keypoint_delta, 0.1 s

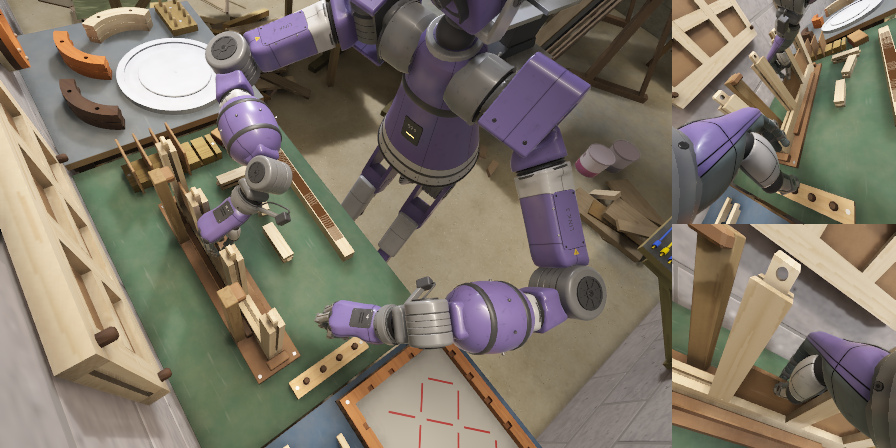R -137 777 366, -7 99 -9, -88 -11 -47, 0, tips 17 39 124, 16 55 126, 7 45 62, -10 43 56. L 131 744 201, 0 100 0, 97 0 -25, 46, tips 15 -16 125, 23 -77 126, 7 -77 125, -10 -40 66. Base. Camera 927, 13 85 50, 99 -15 0

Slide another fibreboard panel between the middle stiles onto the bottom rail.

R500506500500500500500500500t501511496i502487496m500500501r500500500 L500500500504501499496501501i500500500r500500499
